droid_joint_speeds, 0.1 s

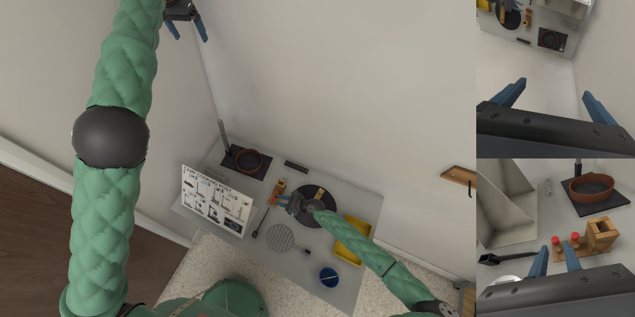R joints 53 60 -82 108 -71 28 -56, 690 -181 89, 21 80 -57, 97 -25 0, 29. L joints 141 -15 147 55 40 89 153, 949 211 813, 15 -12 -98, 19 98 -9, 110. Torso joints 784. Base. Camera 292 -180 1222, 46 22 -86, 25 -96 -11

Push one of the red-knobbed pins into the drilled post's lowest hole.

[0.01, -0.17, -0.07, -0.09, -0.15, -0.07, 0.13, 0.74, 0.01, -0.01, 0.00, 0.01, 0.00, 0.00, 0.00, 0.00, 0.001, 0.000, 0.000, 0.00]
